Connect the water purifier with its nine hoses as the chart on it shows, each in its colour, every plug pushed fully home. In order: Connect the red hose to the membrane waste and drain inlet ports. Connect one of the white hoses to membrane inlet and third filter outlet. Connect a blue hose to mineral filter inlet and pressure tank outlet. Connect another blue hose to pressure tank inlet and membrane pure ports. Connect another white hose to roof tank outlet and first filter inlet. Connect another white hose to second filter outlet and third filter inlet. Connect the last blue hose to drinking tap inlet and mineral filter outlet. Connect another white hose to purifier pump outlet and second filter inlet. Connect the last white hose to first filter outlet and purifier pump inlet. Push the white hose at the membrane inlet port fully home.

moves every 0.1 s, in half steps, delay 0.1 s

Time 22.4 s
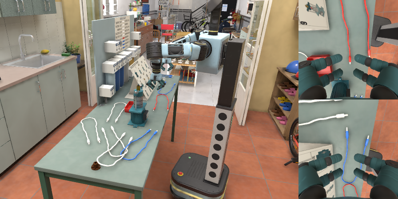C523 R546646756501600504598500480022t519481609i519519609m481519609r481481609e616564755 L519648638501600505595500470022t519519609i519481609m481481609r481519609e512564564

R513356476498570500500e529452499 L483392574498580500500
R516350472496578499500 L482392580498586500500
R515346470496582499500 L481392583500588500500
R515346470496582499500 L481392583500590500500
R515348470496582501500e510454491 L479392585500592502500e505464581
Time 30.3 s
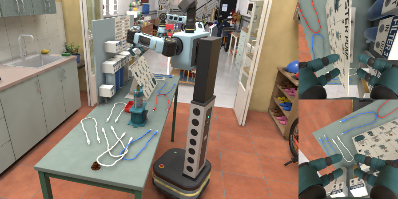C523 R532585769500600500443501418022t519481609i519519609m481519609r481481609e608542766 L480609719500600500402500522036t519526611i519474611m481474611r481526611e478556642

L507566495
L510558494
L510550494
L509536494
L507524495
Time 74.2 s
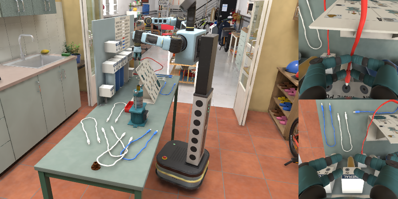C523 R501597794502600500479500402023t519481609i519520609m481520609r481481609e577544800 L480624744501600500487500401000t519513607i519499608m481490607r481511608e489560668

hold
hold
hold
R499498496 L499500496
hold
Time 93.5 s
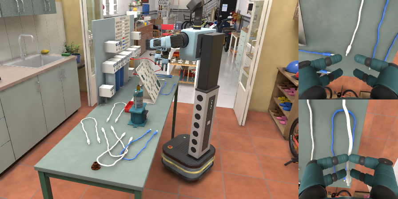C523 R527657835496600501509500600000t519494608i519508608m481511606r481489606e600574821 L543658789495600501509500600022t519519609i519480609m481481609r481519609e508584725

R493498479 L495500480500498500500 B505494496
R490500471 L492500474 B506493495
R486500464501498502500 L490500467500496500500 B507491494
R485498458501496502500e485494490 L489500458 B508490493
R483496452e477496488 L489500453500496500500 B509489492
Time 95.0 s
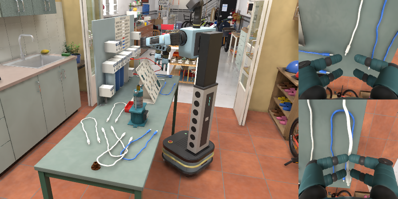C523 R527657836496600500509500600000t519494608i519508608m481511606r481489606e601572834 L543658790495600501510499600022t519519609i519480609m481481609r481519609e497582735

R497498485 B502498498
hold
hold
hold
hold
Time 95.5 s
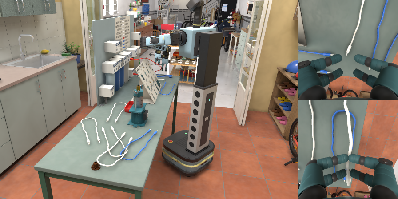C523 R527657835496600500509500600000t519494608i519508608m481511606r481489606e601573835 L543658790495600500510500600022t519519609i519480609m481481609r481519609e497582735

hold
L497514502500508500500
L489530505500520500500
L478558510500536500500
L471578515502548499500
L471590515501548497500
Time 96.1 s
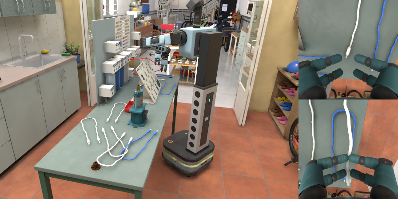C523 R527657835496600500509500600000t519494608i519508608m481511606r481489606e601573835 L541663791495600500519501598022t519519609i519480609m481481609r481519609e497584735

L475592512502542499500
L483582507502528499500
L491572501
L497552499501506502500
L499534498501502502500t500495500i500505500m500505499r500495500
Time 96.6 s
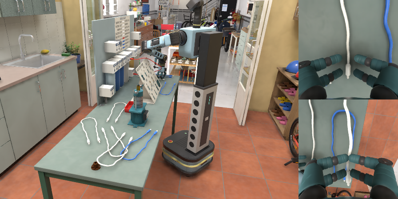C523 R527657835496600500509500600000t519494608i519508608m481511606r481489606e601573835 L537681793497600501545500589022t519519609i519480609m481481609r481519609e500591736

L502518499
Lt500495500i500505500m500504501
Lt500496501i500504501m500503502r500497502
Lt500496501i500504501m500503502r500497502
Lt500496501i500504501m500498502r500502502
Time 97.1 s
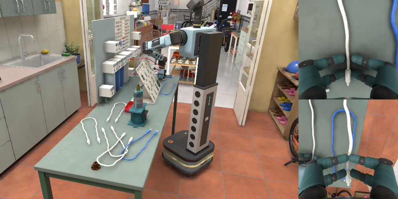C523 R527657835495600500509500600000t519494608i519508608m481511606r481489606e600573835 L537684793497600502546500589010t519513608i519486608m481486607r481513607e501593737

Lt500496501i500504501
Lt500496501i500504501
Lt500496501i500504501
Lt500501500i500500501
Lt500496497i500508495m500507497r500493497
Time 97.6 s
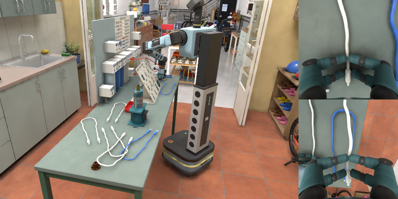C523 R527657835495600500509500600000t519494608i519508608m481511606r481489606e600573835 L537684794496600502546500589001t519507609i519490608m481486607r481513607e501593737

Lt500491492i500515487m500515490r500485490
Lt500487489i500519482m500519485r500481485
hold
hold
L501496497m500517487r500484487
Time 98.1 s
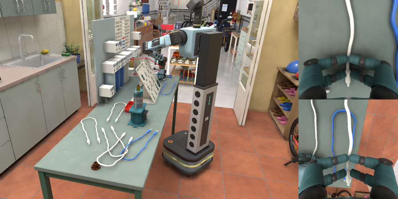C523 R527657835495600500509500600000t519494608i519508608m481511606r481489606e600573835 L537685794497600502546500589000t519507607i519493607m481489605r481510605e502593737

R502496499 L501480497
R502492499 L501454497
R502488496 L501426497m500517485
R502486496 L502406496
R503486498 L503396498r500483486e478448493
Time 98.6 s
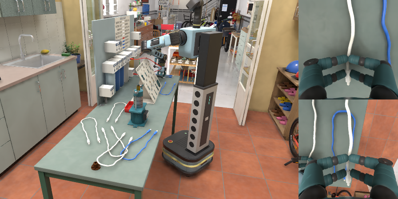C523 R527656835496600500509500600000t519494608i519508608m481511606r481489606e601572835 L536677793496600502545500589000t519507607i519493607m481489606r481510606e499590736

L502396499e481448494
L503404501e485452496
L500424500e489458498
L502446499e493474497
L502468499t500488490e496486498
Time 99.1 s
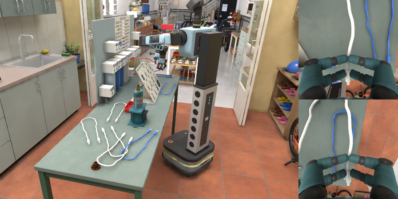C523 R527655835496600500509500600000t519494608i519508608m481511606r481489606e601571836 L536657793496600502546500589000t519507607i519493607m481489606r481510606e495579734

Le498492501
hold
hold
hold
hold
hold
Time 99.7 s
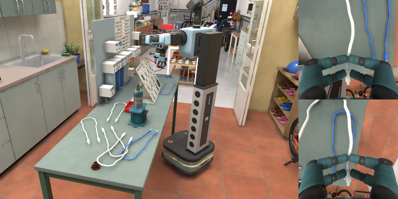C523 R527655835496600500509500600000t519494608i519508608m481511606r481489606e601572836 L536654793496600502546500589000t519506607i519493607m481489606r481510606e495577734

hold
L503500501
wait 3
R502484499500498500500 L505486497500498500500
R500466500500496500500 L508470497500496500500
R494436502500492500500 L512444497500492500500
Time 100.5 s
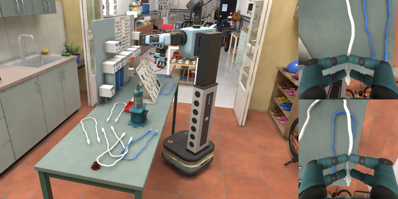C523 R527654835496600500508500600000t519494608i519508608m481511606r481489606e601571836 L537654793496600502545500589000t519506607i519493607m481489606r481510606e495577734

R491410501500490500500 L517420496500490500500
R484380501500486500500e498448497 L521390495500486500500r500483485
R482360502500482500500e494436492 L526370492500482500500
R484352501500476500500e495436489 L526360492500476500500
R490356500500468500500e494442487 L525362490500470500500
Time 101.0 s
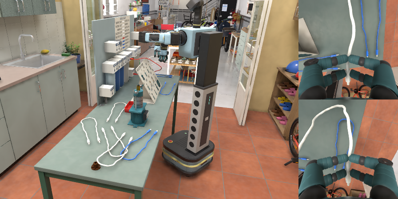C523 R524634836495600500500500600000t519494608i519508608m481511606r481489606e602562836 L540636793496600502538500593000t519506607i519493607m481489606r481510606e494569734

R499372496499456498500e498454489 L517374489497462499500
R509392492501444497500e504460492 L508390487497452499500t500488490
R520416486501430497500e512468499 L497412488499438498500
R528434484501420497500e518476505 L485432486499428498500
R535444481501412497500e520478508 L477448484499420498500
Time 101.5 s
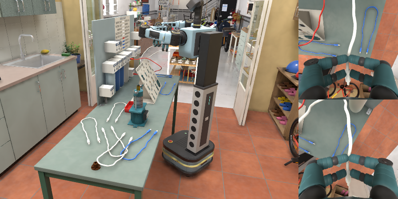C523 R524608835496600499467500594000t519494608i519508608m481511606r481489606e603551835 L543611790496600501508499600000t519506607i519493607m481489606r481510606e494558733

R538450481501408497500 L473456482499414498500m500518485
R540452480501406497500 L473458482499412498500
R540452480502406499500 L473460482499412498500
R540452480502408499500 L473460482499412498500
R539452479502408499500e521484505 L472460483502412499500e493478468
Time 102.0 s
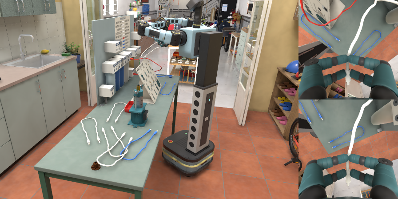C523 R532597832498600498415499553000t519494608i519508608m481511606r481489606e609547838 L537600787498600499448500585000t519506607i519493607m481489607r481510607e492553727

R539454479501406497500e519484504 L473460482502412499500e495476467
R539452479501406497500 L473460482502412499500e496474466
R539454479502406499500 L472462480500412500500
R538454481502410499500 L473462482500414500500
R536458482502418499500 L472462483500414500500
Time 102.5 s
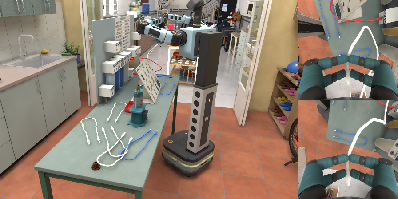C523 R540586827499600499402499481000t519494608i519508608m481511606r481489606e616543840 L530591783500600499404500530000t518506607i519493607m481489607r481510607e491547718

R531464486502430499500 L473460482500414500500
R524474489502448499500 L473460482500412500500e501478470
R516482492502464499500 L474462484500416500500i500517484
R510488493500480500500 L477468484501424502500
L481472486501436502500
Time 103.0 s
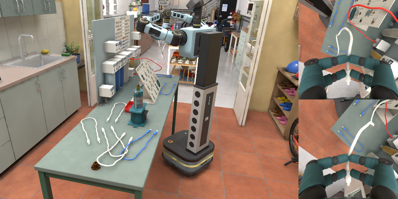C523 R545580825500600500418500443000t519494608i519508608m481511606r481489606e618543841 L524584780500600500404500472000t519506607i519493607m481489607r481510607e491544713

L486478490501452502500
L491484494500468500500
R503500501 L495492496500482500500
hold
hold
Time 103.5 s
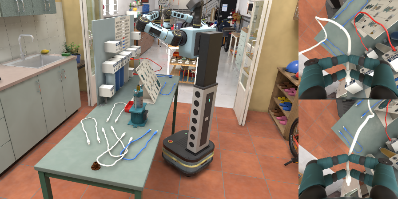C523 R546579824500600500420500439000t519494608i519508608m481511606r481489606e618543841 L521580778500600501419500441000t519506607i519493607m481489607r481510607e491542710

L503498498i500518482
hold
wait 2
Lt500488490
B498505503
B495514507
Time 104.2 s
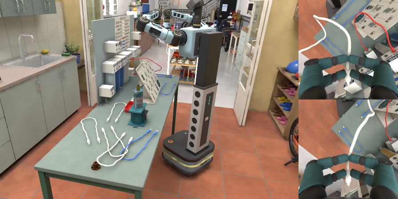C523 R546579825500600500420500440000t519494608i519508608m481511606r481489606e618543841 L521579778500600501420500440000t519506607i519493608m481489607r481510607e491542709

B491524512
R496496486502498499500 B488533517
B484542521
B482549524
B480554527
